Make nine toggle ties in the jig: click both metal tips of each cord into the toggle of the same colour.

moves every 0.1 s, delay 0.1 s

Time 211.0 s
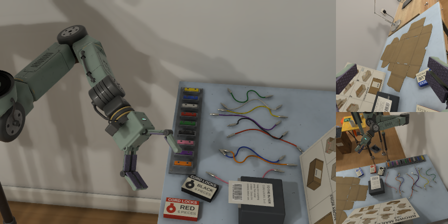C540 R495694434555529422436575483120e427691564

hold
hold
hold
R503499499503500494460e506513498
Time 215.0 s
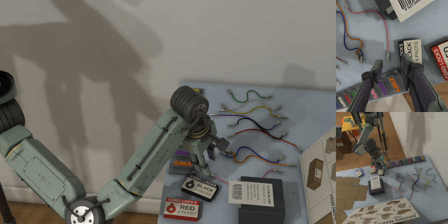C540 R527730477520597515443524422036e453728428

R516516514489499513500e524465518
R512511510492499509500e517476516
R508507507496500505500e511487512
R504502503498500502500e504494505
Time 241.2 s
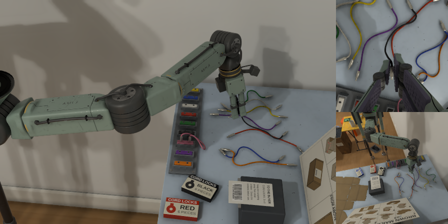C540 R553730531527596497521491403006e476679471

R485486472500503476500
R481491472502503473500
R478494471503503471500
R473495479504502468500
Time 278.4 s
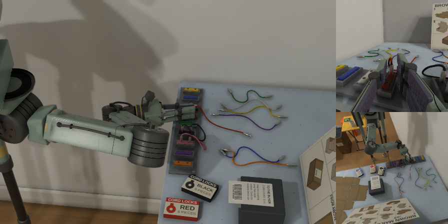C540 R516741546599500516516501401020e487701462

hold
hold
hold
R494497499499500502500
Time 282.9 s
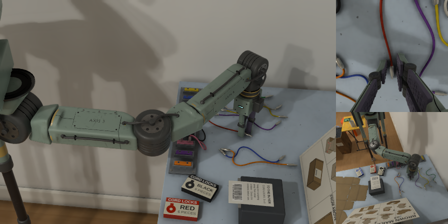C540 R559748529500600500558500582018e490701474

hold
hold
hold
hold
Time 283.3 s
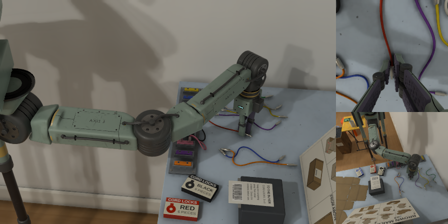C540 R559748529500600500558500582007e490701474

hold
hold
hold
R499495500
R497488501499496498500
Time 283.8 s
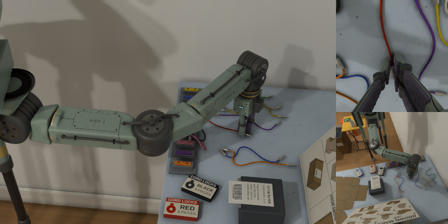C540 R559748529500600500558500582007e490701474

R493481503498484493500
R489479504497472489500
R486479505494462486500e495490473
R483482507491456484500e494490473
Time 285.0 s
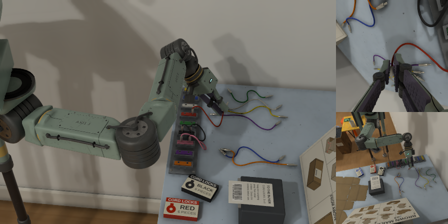C540 R541731537562578500431555547007e482687450

R482494507470465482500e493471499
R482494507469468482500e493468502
R482495507466469481500e494469506
R482495507465471480500e499488507
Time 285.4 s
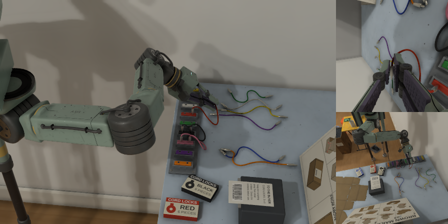C540 R533728540580559505443580481007e479674448

R481495507464474479500e503500509
R481496507462477478500e506503513
R480497508461480476500e508501519
R480498507461484476500e509498525
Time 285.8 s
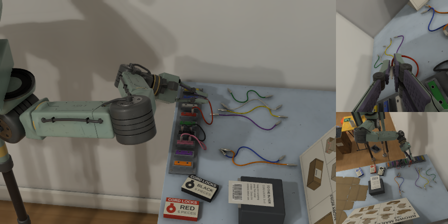C540 R525726543593535511485564425007e480671452

R478499507459488475500e511499535
R478502507461492475500e513507538
R478512507472496480500e515518538
R480522506484499487500
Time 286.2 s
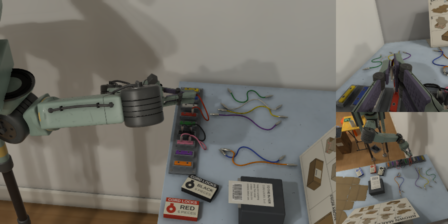C540 R515727546599507515515511402007e484672465

R487522503493500494500
R495518501498500498500
R500509500
R500503500
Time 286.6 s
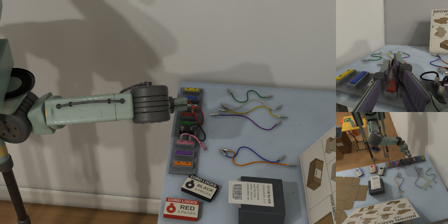C540 R510735547599500516516500401007e489680477

hold
hold
R500504500
R499508500
R499510500
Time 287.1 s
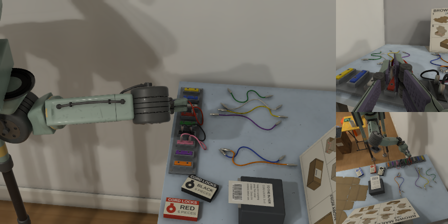C540 R510736547599500516516500401007e489681477

R500509500
R499510500e502525488
R498511499e501540476
R499512498e499536478
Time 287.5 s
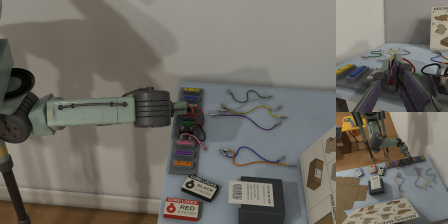C540 R510739547599499515515500401007e490687476

R499511499e499522489
Re500511496
hold
hold
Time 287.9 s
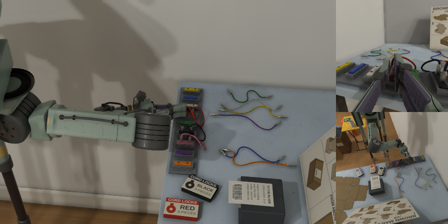C540 R510741547599497515516501401007e489697471

R499505499e499505493
R499501499499500503513e498506492
Re499503494
hold
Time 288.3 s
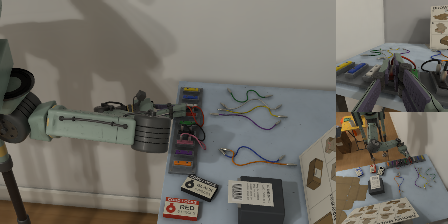C540 R510741547599498516516501401008e489698469

R500501499
hold
hold
hold
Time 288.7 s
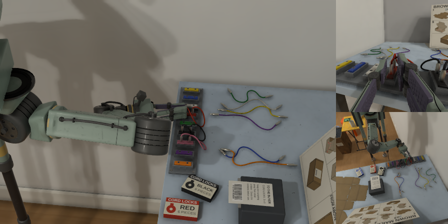C540 R510741547599500515515500401020e489698469

hold
R494496499500500502500
R490491498499500506500
R495480497497500517500
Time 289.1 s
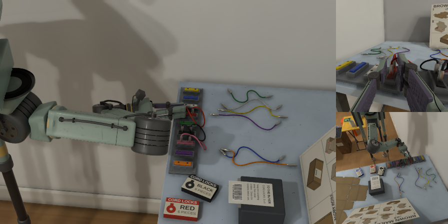C540 R508740546599502515515501401020e489698468

R503470495496501528516
R515472492498504535500
R528480488500507538500
R538487483502510540500
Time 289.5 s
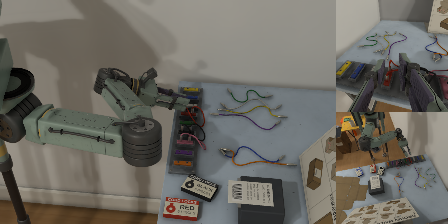C540 R512729544590543510511502401031e485690454

R544491476503513542500
R546496470504515541500
R546500467505515538500
R546502465505514534500
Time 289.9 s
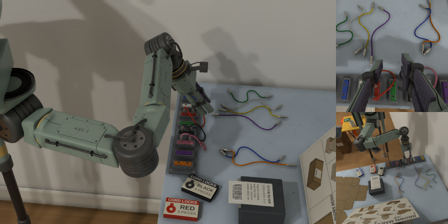C540 R531726533550587500487507401036e481691446

R546505465504514530500
R544508466503512526500e509490523
R542511468502508521500e509488526
R535509474501505513500e508494525
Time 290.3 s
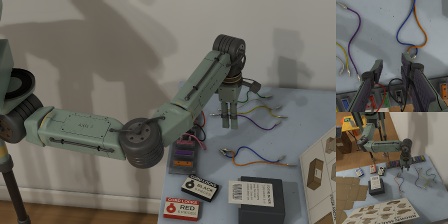C540 R550728518508600500468503405036e484691453

R523509482e506499515
R512506490499501500500
R505503496
hold
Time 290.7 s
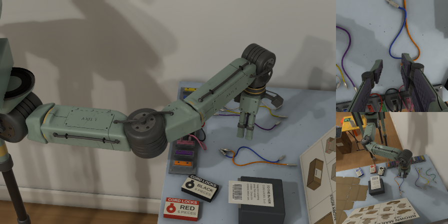C540 R558731512499600501464501407036e487689460

hold
R500500499499500500500
hold
R500500500
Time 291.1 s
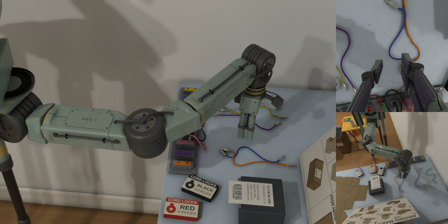C540 R558731512499600500465500407036e487689460

B499502500
B498507500
B496515500
B494523500
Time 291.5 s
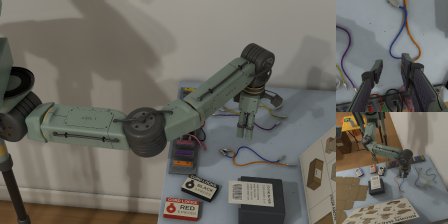C540 R558731513499600500465500407036e486689462

B492529500
B490534500
B489537500
B488539500
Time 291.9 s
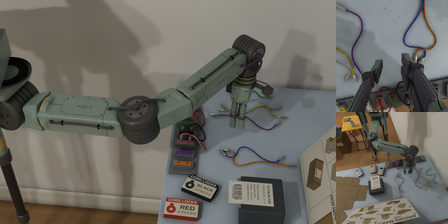C540 R553731526499600500465500407036e482689473

B489539500
B489538500
B490535500
B491529499
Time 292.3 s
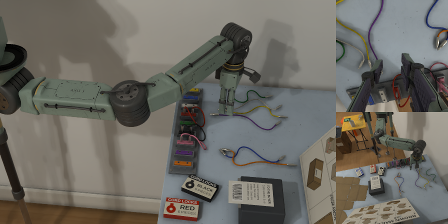C540 R546732542499600500465500406036e475689489

B494522499
B496516500
B498509500
hold
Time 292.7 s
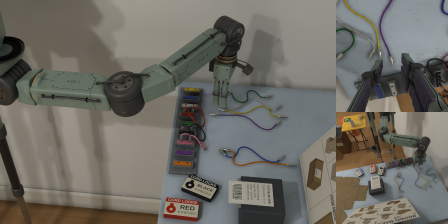C540 R543731551499600500464500407036e471689499

hold
hold
hold
hold
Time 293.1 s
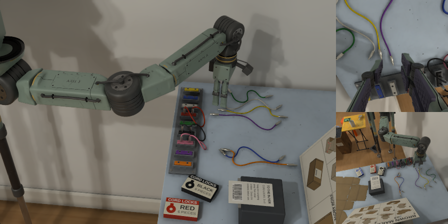C540 R543731550499600500464500407036e471689499

hold
R500519502500488500479
R499537504500477499500
R499541503500482500500
R500530501
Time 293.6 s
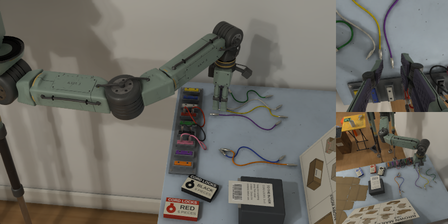C540 R542739551500600500480500402031e471694499

R500517500
R500508500500500499484
R500503500
R500502500500500500500
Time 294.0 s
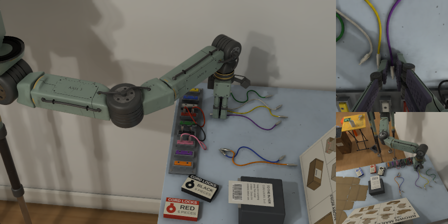C540 R543748552500600500486500401012e471699498

hold
hold
hold
hold
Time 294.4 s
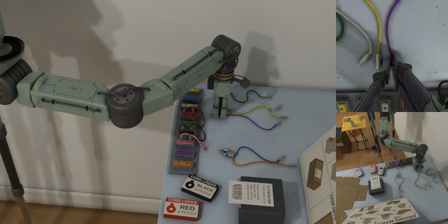C540 R542748551500600500486500401007e471699498

hold
R500495499e500494499
R498488496500500498500e499491493
R494478487499500490500e490490471
R490472477498499481500e479490450
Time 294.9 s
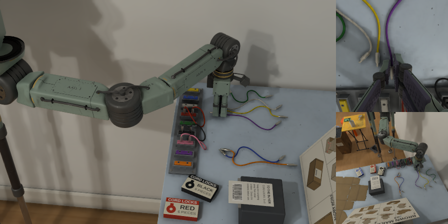C540 R542745550503600500486500401007e470697497

R487472468498497474500e468493437
R483478463498494470500e459500431
R480481458498492465500
R478483456498490462500
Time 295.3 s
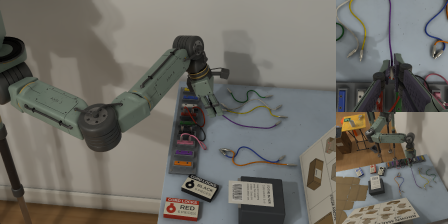C540 R536734536544590498492501400007e457694471

R476486456499489460500
R475487456501489458500
R473489457503490458500
R472493460504493459500
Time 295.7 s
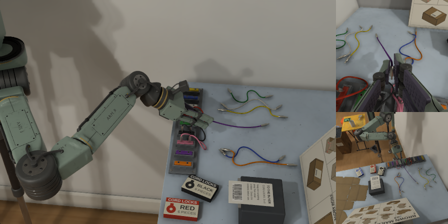C540 R526727516587549508508501400007e422709444

R471498465504495463500e397578512
R472512473502497472500e414566526
R477524483501498484500e439553532
R489524493501500493500e468534524
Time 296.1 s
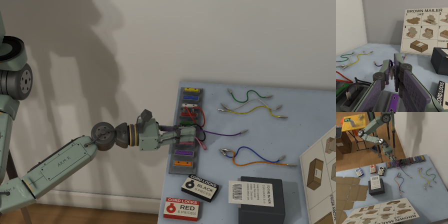C540 R513729503599503515515500401007e380740445

R497519497e487516513
R500510500e497505504
Re500501500
hold
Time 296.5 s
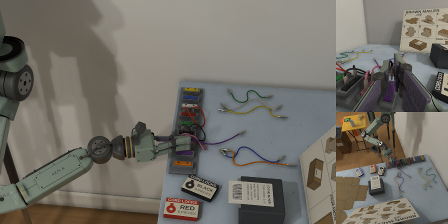C540 R511735502599500515515500401007e371750453

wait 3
R500500499
hold
R501500499
hold
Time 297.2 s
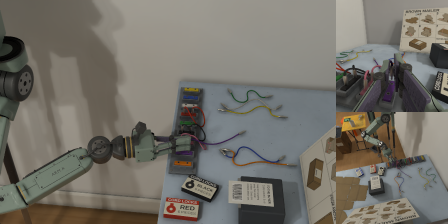C540 R511735502599500515515500401007e371749452

hold
R500501500
R500505500500499500500
R500509500
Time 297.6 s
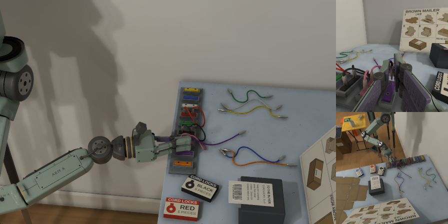C540 R512735502599500515515500401007e371749452

R500509500
R500508501
R500509500
R501511499500500501500
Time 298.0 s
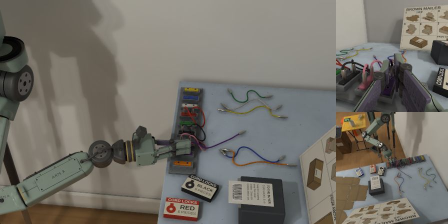C540 R512739502599499516516500401007e370751454

R501513499
R501512499
hold
R501509499
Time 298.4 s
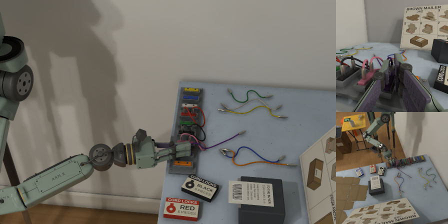C540 R512741502599498516516500401007e369754456

hold
hold
R501505499
R501501499501500503513
hold
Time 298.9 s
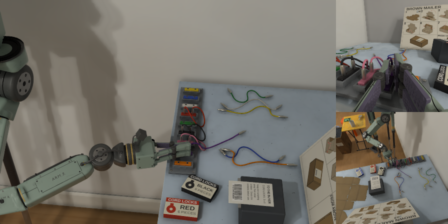C540 R512741502599499516516500401007e369754456

R500501499500500501500
hold
hold
hold
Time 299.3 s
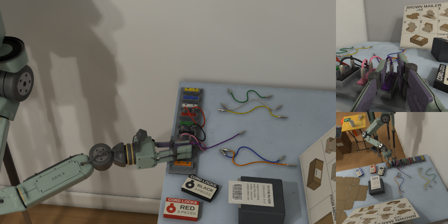C540 R512741501599500516516501401020e369752455

hold
hold
R494496499500500503500e496491494
R489491498500501507500
R493483497501502515500e512451466
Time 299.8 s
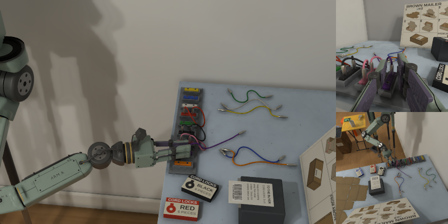C540 R510740501599503516516501401020e369751454

R501476499504501523500e534422455
R507474503510504528500e549411459
R513479505521511530500e559431478
R518486507530519530516e564458494
